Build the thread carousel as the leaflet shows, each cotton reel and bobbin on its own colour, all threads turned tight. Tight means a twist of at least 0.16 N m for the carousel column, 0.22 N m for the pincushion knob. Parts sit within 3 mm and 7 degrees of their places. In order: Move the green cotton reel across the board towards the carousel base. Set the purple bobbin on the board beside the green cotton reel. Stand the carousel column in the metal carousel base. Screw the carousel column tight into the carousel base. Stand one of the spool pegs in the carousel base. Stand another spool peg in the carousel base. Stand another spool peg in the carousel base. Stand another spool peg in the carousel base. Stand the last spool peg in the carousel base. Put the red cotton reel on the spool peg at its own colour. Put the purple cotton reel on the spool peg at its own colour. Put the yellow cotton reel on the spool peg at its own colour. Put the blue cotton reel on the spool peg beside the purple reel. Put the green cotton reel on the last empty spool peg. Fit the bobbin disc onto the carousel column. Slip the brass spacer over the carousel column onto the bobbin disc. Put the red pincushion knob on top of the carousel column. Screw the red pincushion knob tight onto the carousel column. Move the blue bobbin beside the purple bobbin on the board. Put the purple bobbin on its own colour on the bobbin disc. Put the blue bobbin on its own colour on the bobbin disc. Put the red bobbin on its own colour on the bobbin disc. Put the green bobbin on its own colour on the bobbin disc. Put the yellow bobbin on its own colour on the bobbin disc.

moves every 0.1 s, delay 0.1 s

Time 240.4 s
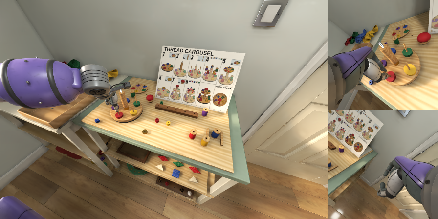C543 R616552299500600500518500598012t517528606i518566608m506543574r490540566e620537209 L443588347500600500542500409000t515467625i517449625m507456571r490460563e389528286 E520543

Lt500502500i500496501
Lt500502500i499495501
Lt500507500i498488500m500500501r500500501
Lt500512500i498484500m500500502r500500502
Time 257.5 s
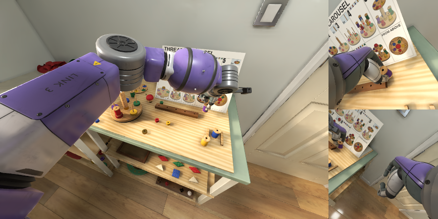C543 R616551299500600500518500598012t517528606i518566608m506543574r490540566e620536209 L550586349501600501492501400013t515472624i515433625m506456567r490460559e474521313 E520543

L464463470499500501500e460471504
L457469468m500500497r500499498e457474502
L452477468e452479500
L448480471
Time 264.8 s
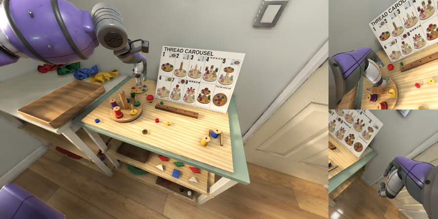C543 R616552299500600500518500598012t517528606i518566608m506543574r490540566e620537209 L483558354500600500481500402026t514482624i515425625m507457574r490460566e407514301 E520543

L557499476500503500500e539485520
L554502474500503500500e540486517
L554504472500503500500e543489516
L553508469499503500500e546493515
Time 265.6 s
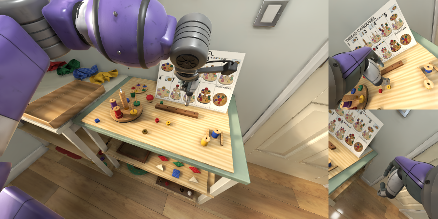C543 R616551299500600500518500598012t517528606i518566608m506543574r490540566e620537209 L527564328500600500473500404026t515482624i515425625m507457574r490460566e445506313 E520543

L537529463500502500500
L531535467500503500500
L523540473500503499500e532519502
L515541481499503499500e524520501
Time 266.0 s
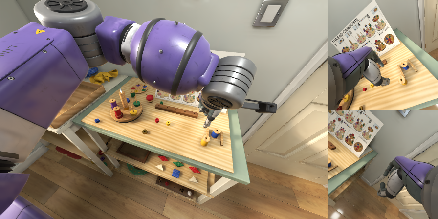C543 R616552299500600500518500598012t517528606i518566608m506543574r490540566e620537209 L540579314500600500470500405026t515482624i515425625m507457574r490460566e463513314 E520543

L507536490499503500500
L502527496500503500500
L500517499
L500509500
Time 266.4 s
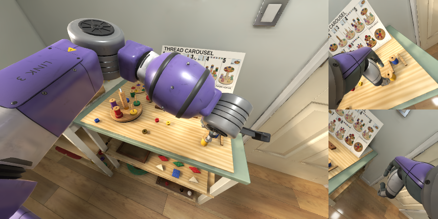C543 R616551299500600500518500598012t517528606i518566608m506543574r490540566e620537209 L542590311500600500466500406026t515482624i515425625m507457574r490460566e467519315 E520543

hold
hold
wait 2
L500505500
L500511500
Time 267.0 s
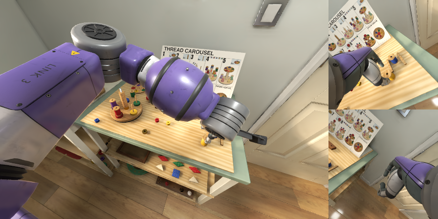C543 R616551299500600500518500598012t517528606i518566608m506543574r490540566e620537209 L542591311500600500466500406026t515482624i515425625m507457574r490460566e467520315 E520543

L500515500
L499516500
L499512500e502505500
L500507499
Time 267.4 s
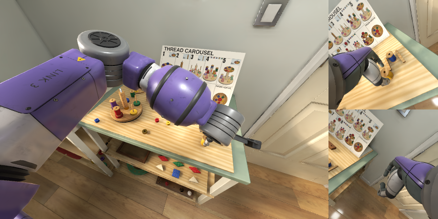C543 R616551299500600500518500598012t517528606i518566608m506543574r490540566e620537209 L542596311500600500466500406026t515482624i515425625m507457574r490460566e468524315 E520543

hold
L500501500
hold
hold
Lt500497500i500502500
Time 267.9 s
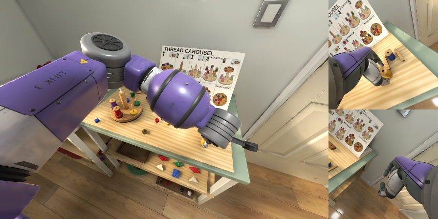C543 R616551299500600500518500598012t517528606i518566608m506543574r490540566e620537209 L542598311500600500466500406026t515482624i515425625m507457574r490460566e468524315 E520543

Lt500495500i500505500
Lt500495500
Lt500495500i500505500
Lt500496500i500505500
Lt500496500i500505500
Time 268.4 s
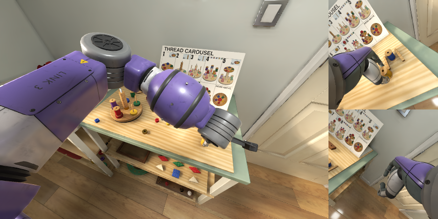C543 R616551299500600500518500598012t517528606i518566608m506543574r490540566e620537209 L542598311500600500466500406017t515476625i515430625m507457574r490460566e468524315 E520543

Lt500495500i500505500
Lt500498500i500502500
Lt501494498i501506498m500500499r500500499
Lt501491497i501508497m500500497r500500497
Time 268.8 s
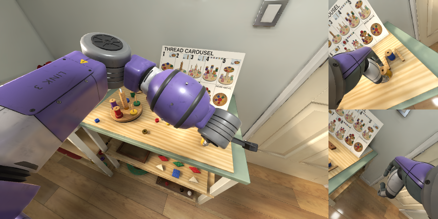C543 R616551299500600500518500598012t517528606i518566608m506543574r490540566e620537209 L542598311500600500466500406014t515474625i515433626m507457574r490460566e468524315 E520543

Li501508498
L500497500500501500500t501491498i501508498m500500497r500500497
L498493499m500500497r500500497
L490488498500502500500i501509498m500500497r500500497
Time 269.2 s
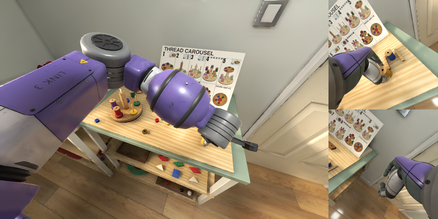C543 R616551299500600500518500598012t517528606i518566608m506543574r490540566e620537209 L542598311500600500466500406013t515473624i515434625m507457570r490460562e467523315 E520543

L480485498500503500500m500500497r500500497
L466483498500504500500e463485503
L454484499500504500500m500500497r500499497e450485501
L445484503500504500500e437487497
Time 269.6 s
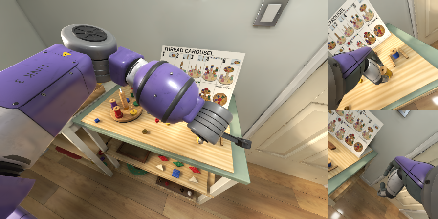C543 R616552299500600500518500598012t517528606i518566608m506543574r490540566e620537209 L531592310500600500461500408013t515473624i515434625m507457567r490459559e453518316 E520543

L441485507499504500500m500500497e429487490
L440485511499503501500m500499498r500499499
L441484516500503501500
L442484521500504501500
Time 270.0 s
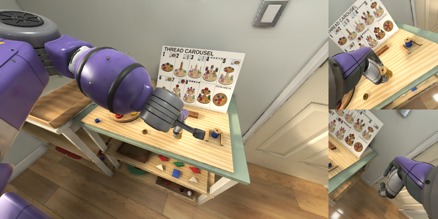C543 R616551299500600500518500598012t517528606i518566608m506543574r490540566e620537209 L507585314500600500456500410013t515473624i515434625m507456564r490458557e421515309 E520543

L445485525499504500500e431506459
L448485530499503500500e440511457
L449484534500503500500e451519458
L453486537500504501500e464518465
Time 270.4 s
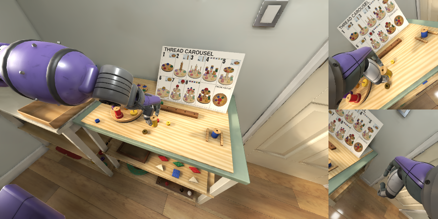C543 R616552299500600500518500598012t517528606i518566608m506543574r490540566e620537209 L487579323500600500452500412014t515473624i515434625m507456563r490458556e400518296 E520543

L455486542500504501500e475511472
L461487544500504501500
L466491543501503501500
L476499534501503501500
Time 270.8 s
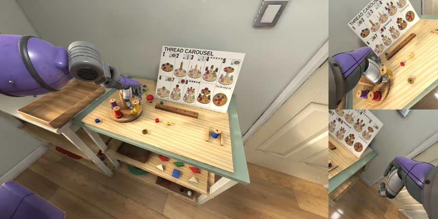C543 R616551299500600500518500598012t517528606i518566608m506543574r490540566e620537209 L467573343500600499447499415014t515473624i515434625m507456563r490458556e388524284 E520543

L484507524500503501500
L493509513500503500500
L498509505501502500500
L500506500
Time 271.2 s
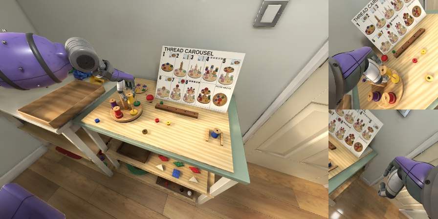C543 R616552299500600500518500598012t517528606i518566608m506543574r490540566e620537209 L461575351500600499443499418014t515473624i515434625m507456563r490458556e388524285 E520543

hold
hold
hold
L499500499500500498500
L498501498501500497500
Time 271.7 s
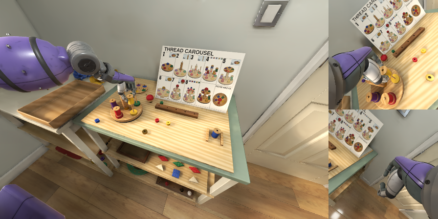C543 R616552299500600500518500598012t517528606i518566608m506543574r490540566e620537209 L461576351499600500443500418014t515473624i515434625m507456563r490458556e388525285 E520543

L498504499501500497500
L500506500
L500505500
hold
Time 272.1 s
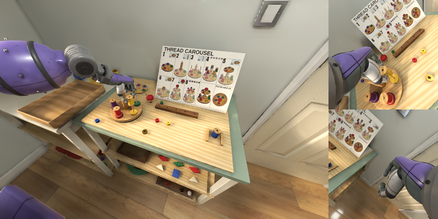C543 R616551299500600500518500598012t517528606i518566608m506543574r490540566e620537209 L460578351503600501443502418014t515473624i515434625m507456563r490458556e387526283 E520543

hold
hold
L500501500
L500504500500500501500
L500507500
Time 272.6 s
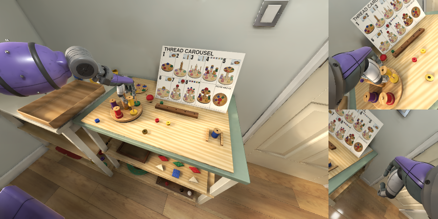C543 R616552299500600500518500598012t517528606i518566608m506543574r490540566e620537209 L460578351503600501443503418014t515473624i515434625m507456563r490458556e387526283 E520543

L500509500
L500514500
L500519500
L500519500
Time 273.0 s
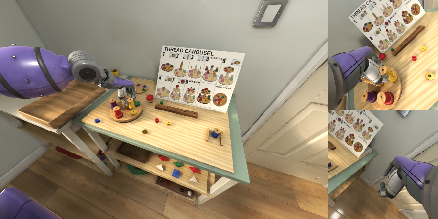C543 R616552299500600500518500598012t517528606i518566608m506543574r490540566e620537209 L460583351502600501443502418014t515473624i515434625m507456563r490458556e388527284 E520543

L500518500
L500513500
L500508500
hold
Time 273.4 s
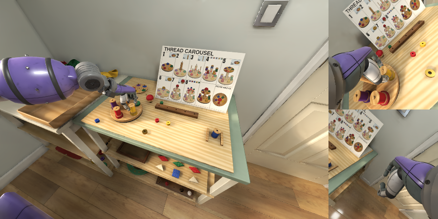C543 R616552299500600500518500598012t517528606i518566608m506543574r490540566e620537209 L460590351502600501443502418014t515473624i515434625m507456563r490458556e388528284 E520543

L500501500
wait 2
Lt500496499i501504499
Lt501500500i500501500
Lt500501500i500499500
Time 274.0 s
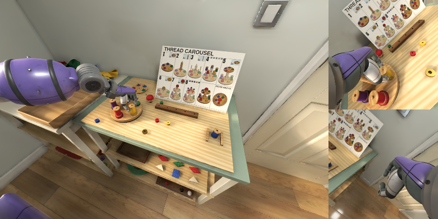C543 R616552299500600500518500598012t517528606i518566608m506543574r490540566e620537209 L460590351502600501443502418015t515474624i515433625m507456563r490458556e388528284 E520543

Lt500501500i500498500
Lt500502500i500498500
Lt500503500i500497500
Lt500506500i500494500m500501504r500501504
Lm500501507r500501505
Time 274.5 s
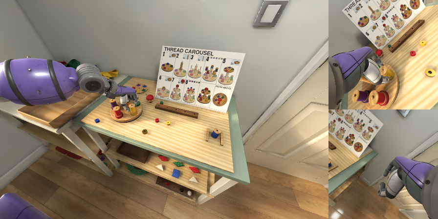C543 R616552299500600500518500598012t517528606i518566608m506543574r490540566e620537209 L460590351502600501443502418019t515477624i515430625m507456563r490458557e388528284 E520543

Lm500501507r500501505
Lm499500506r500501505
L500497500i500499500r500501504
L500492500m500499503
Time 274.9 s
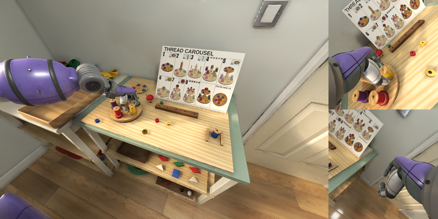C543 R616552299500600500518500598012t517528606i518566608m506543574r490540566e620537209 L460590351502600501443502418025t515481624i515425625m506457573r490460564e388528284 E520543

L502484500r500500502
L505476498m500500501
L518473494e506489506
L535477489e515485517
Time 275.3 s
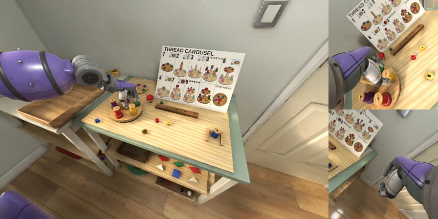C543 R616552299500600500518500598012t517528606i518566608m506543574r490540566e620537209 L464582350502600501443502418026t515481624i515425625m506457574r490460566e389526285 E520543

L549483486e522482525
L555488483499500501500e529483530
L556492483e534482531
L556496482e539485531
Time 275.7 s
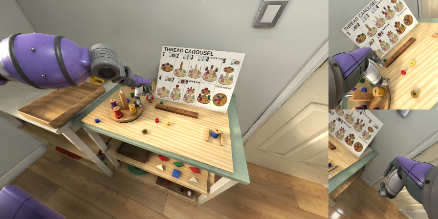C543 R616552299500600500518500598012t517528606i518566608m506543574r490540566e620537209 L485576343501600500443501418026t515481624i515425625m506457574r490460566e400519297 E520543

L559497482e546485531
L557499482e549488528
L557500482e552490525
L558502482500501500500e556492522
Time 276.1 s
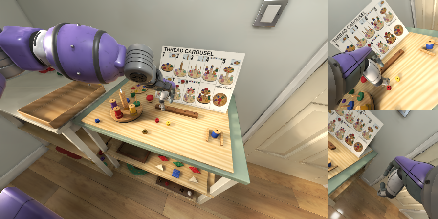C543 R616552299500600500518500598012t517528606i518566608m506543574r490540566e620537209 L509575335501600500443501418026t515481624i515425625m506457574r490460566e420513309 E520543

L558503482e558494518
L556504482500500500500e558496513
L556506482e560499509
L555509483500500500500
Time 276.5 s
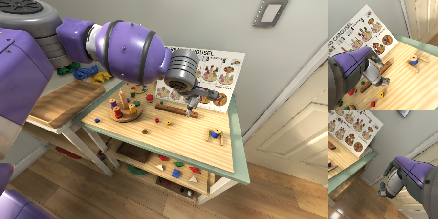C543 R616551299500600500518500598012t517528606i518566608m506543574r490540566e620537209 L530576329500600500443500418026t515481624i515425625m506457574r490460566e439511314 E520543

L554513483
L549519484
L538522488500500500500e542514497
L523525493e528514498
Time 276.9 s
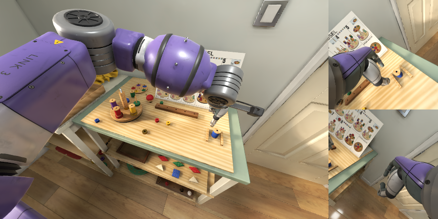C543 R616552299500600500518500598012t517528606i518566608m506543574r490540566e620537209 L554584321500600499443499418026t515481624i515425625m506457574r490460566e467516314 E520543

L510523497e514513499
L503516500e505508500
L500509500e503505500
hold
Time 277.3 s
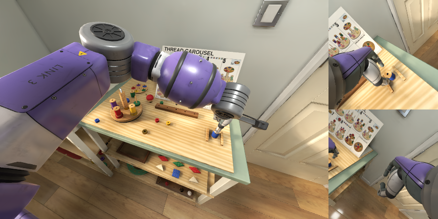C543 R616551299500600500518500598012t517528606i518566608m506543574r490540566e620537209 L557591320500600500443499418026t515481624i515425625m506457574r490460566e471520314 E520543

hold
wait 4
L499500501
hold
L500500500
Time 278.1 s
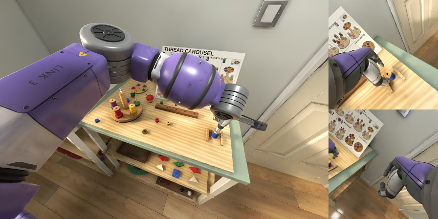C543 R616551299500600500518500598012t517528606i518566608m506543574r490540566e620537209 L556591320500600500443500418026t515481624i515425625m506457574r490460566e471520314 E520543

hold
L500501500
L500505500
L500511499
L500515499
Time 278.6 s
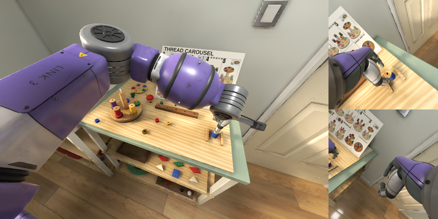C543 R616551299500600500518500598012t517528606i518566608m506543574r490540566e620537209 L556593320500600500443500418026t515481624i515425625m506457574r490460566e471521314 E520543

L500517499501500500500
L500512500
L500507500
L500503500
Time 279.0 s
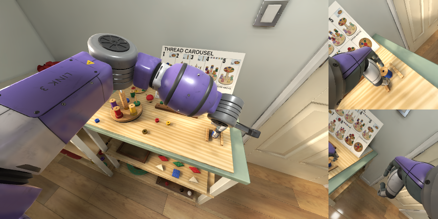C543 R616551299500600500518500598012t517528606i518566608m506543574r490540566e620537209 L556598320500600500443500418026t515481624i515425625m506457574r490460566e472525314 E520543

hold
hold
hold
Lt500495500i500505500
hold
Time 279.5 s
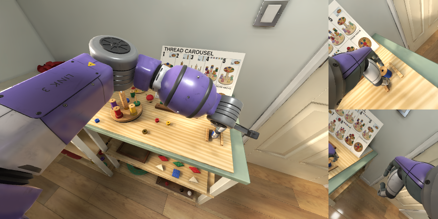C543 R616551299500600500518500598012t517528606i518566608m506543574r490540566e620537209 L556599320500600500443500418025t515481624i515425625m506457574r490460566e472525314 E520543

Li500505500
Lt500497500i500505500
Lt500497500
Lt500497500i500505500
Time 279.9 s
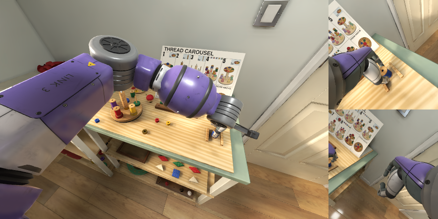C543 R616551299500600500518500598012t517528606i518566608m506543574r490540566e620537209 L556599320500600500443500418016t515475624i515432625m506457574r490460566e472525314 E520543

Lt500496500i500505500
Lt501500500i500501500
Lt501496499i501504499m500500499r500500499
Lt500492498i501508498m500500497r500500497
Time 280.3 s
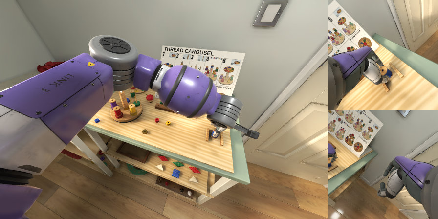C543 R616551299500600500518500598012t517528606i518566608m506543574r490540566e620537209 L556599320500600500443500418014t515475624i515433626m506457574r490460566e472525314 E520543

L500498500i501508498
L500495500t500491498i501509498m500500497r500500497
L497491504m500500497r500500497
L492488511m500500497r500500497e491488501
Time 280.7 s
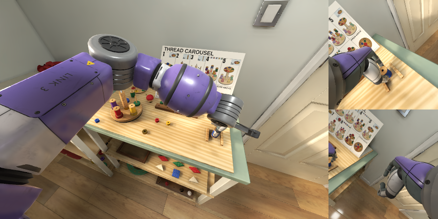C543 R616551299500600500518500598012t517528606i518566608m506543574r490540566e620537209 L556597321500600500443500418013t515474624i516434625m506457570r490460562e471524315 E520543

L484486521m500500497r500500497e481489503
L475486530e471490504
L467488536m500500497r500499497e464492505
L461488540e458493503
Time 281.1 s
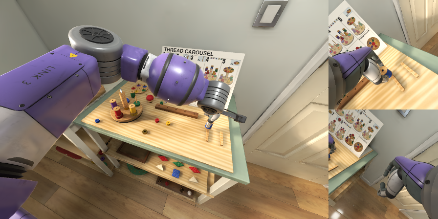C543 R616552300500600500518500598012t517528606i518566608m506543574r490540566e620537209 L548593330500600501443500418013t515474624i516434625m506457567r490460559e464522316 E520543

L457490539m500500497e456496501
Re500496499 L455486538m500499498r500499499e456493498
L453490535e459496496
L451490534e458496493
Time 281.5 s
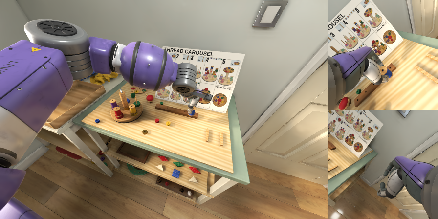C543 R616552299500600500518500598012t517528606i518566608m506543574r490540566e620537209 L528587348500600500443500418013t515474624i516434625m506456564r490458557e442518316 E520543

L450488533m500499499r499499499
L450489529
L450488527
L448489525e466499487
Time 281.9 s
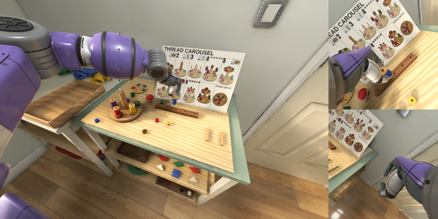C543 R616551299500600500518500598012t517528606i518566608m506543574r490540566e620536209 L507582361500600501443500418014t515473624i516434625m506455563r489457556e425517311 E520543

L446489523e467498485
L444489521
L444490518499500501500
L443489517
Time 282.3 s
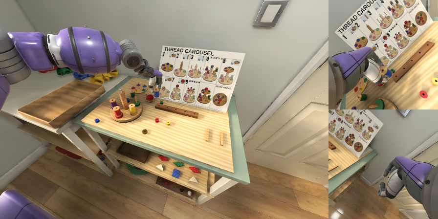C543 R616551299500600500518500598012t517528606i518566608m506543574r490540566e620537209 L484577370500600500443500418014t515474624i516434625m506455563r489457556e411518305 E520543

L443489514e473505482
L444491511e475503481
L444491509e477503481
L446493506
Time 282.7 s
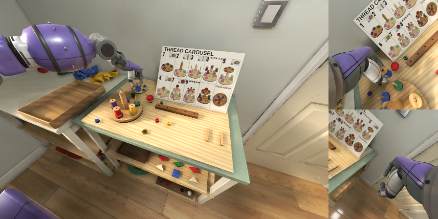C543 R616552299500600500518500598012t517528606i518566608m506543574r490540566e620537209 L460573375500600500443500418014t515474624i516434625m506455563r489457556e400520297 E520543

L454498503
L467505501
L480509500
L491510500
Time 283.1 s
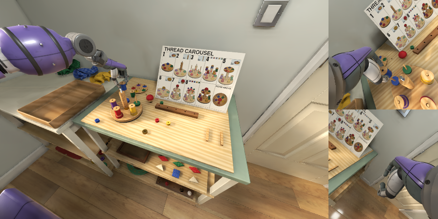C543 R616551299500600500518500598012t517528606i518566608m506543574r490540566e620537209 L445574376499600500443499418014t515474624i516434625m506455563r489457556e395523292 E520543

L498507500
hold
L501501500
Lt502492499
hold
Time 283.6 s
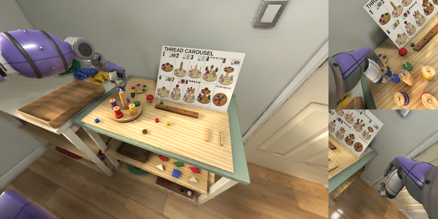C543 R616551299500600500518500598012t517528606i518566608m506543574r490540566e620537209 L445576376499600500443499418014t515474624i516434625m506455563r489457556e394524292 E520543

hold
L500501499501500499500
L500502498501500498500
L499504499501500498500
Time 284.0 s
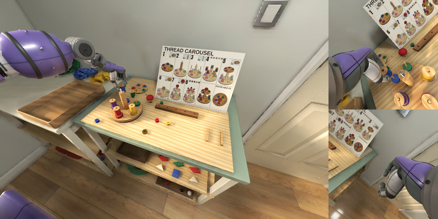C543 R616551299500600500518500598012t517528606i518566608m506543574r490540566e620537209 L445577375500600501443500418014t516474625i516434625m506455563r489457556e394524291 E520543

L500505500
hold
Lt500491498
hold
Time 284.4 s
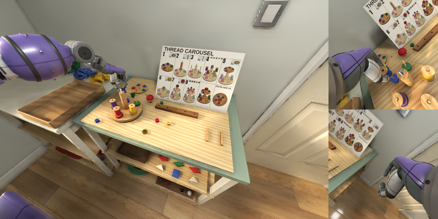C543 R616551299500600500518500598012t517528606i518566608m506543574r490540566e620537209 L445578375501600501443502418014t516474625i516434625m506455563r489457556e393525291 E520543

hold
L500500500499500501500
hold
L500502501499500501500
